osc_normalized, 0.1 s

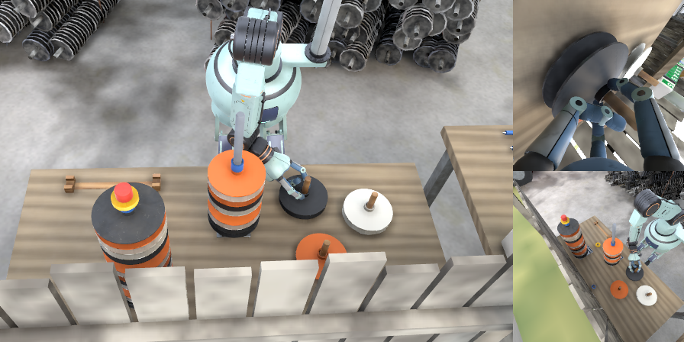R 357 108 46, 39 69 -61, 30 53 79, 35, tips 0 28 102, 22 11 150, -21 11 149. Base. Camera 1224 -177 1335, -59 10 -80, 7 99 7

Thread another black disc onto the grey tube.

[0.000, 0.000, 0.045, 0.000, 0.000, 0.000, 0.73, 0.000, 0.000, 0.000, 0.000, 0.000, 0.000, 0.000, 0.000, 0.000, 0.000, 0.000, 0.000]
